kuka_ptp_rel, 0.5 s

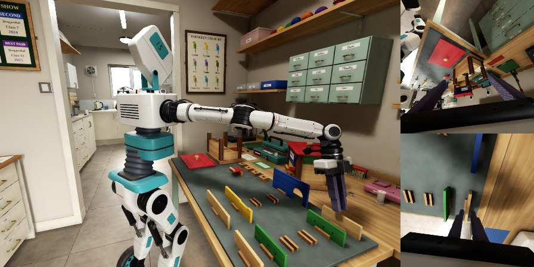R joints 81 89 -101 32 -89 73 -112, 173 -876 869, -16 -25 -96, 84 -54 0, 22. L joints 126 60 -118 104 141 -54 -47, 479 137 1095, 17 -71 -68, 97 23 0, 128. Torso joints 348. Base. Camera -559 -839 1240, 77 60 -20, 62 -79 0

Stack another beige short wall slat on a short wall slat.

R: PTP_REL {A1 -11.56, A2 -5.21, A3 -5.39, A4 -6.95, A5 16.17, A6 -7.38, A7 -3.00}
L: PTP_REL {A1 0.02, A2 0.07, A3 0.00, A4 0.04, A5 -0.01, A6 -0.01, A7 -0.02}
